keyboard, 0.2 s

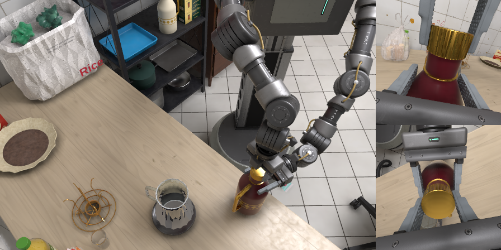R 220 886 471, 0 100 1, 57 0 -82, 52. L 214 952 468, -90 6 -43, -43 1 90, 75. Camera 1151, -1 80 60, 100 1 0

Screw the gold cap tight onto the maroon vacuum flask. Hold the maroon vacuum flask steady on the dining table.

R> f4 x10 L> x9
